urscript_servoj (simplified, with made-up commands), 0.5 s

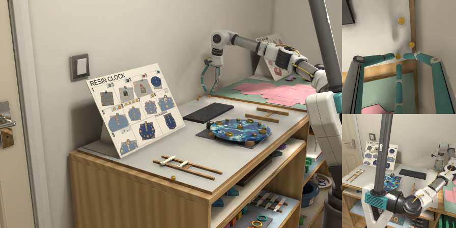R joints 125 33 -94 40 -86 93 -140, 842 -314 885, 17 1 -99, 82 -56 14, 25, tips 0 -19 200, 16 10 200, -16 9 200. Torso joints 122. Base. Camera -316 1467 1418, 60 -74 -30, -78 -63 0
servoj([2.1841, 0.5789, -1.6426, 0.6909, -1.4984, 1.6205, -2.4422])
rq_move(219)
set_thumb([0.000, -0.019, 0.200])
set_index([0.016, 0.010, 0.200])
set_middle([-0.016, 0.009, 0.200])
set_torso([0.122])
set_base([0.000, 0.000, 0.0000])

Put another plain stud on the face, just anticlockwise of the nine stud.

servoj([2.1502, 0.6022, -1.6420, 0.7362, -1.5047, 1.5812, -2.4211])
set_thumb([0.000, -0.020, 0.200])
set_index([0.015, 0.009, 0.199])
set_middle([-0.015, 0.009, 0.199])
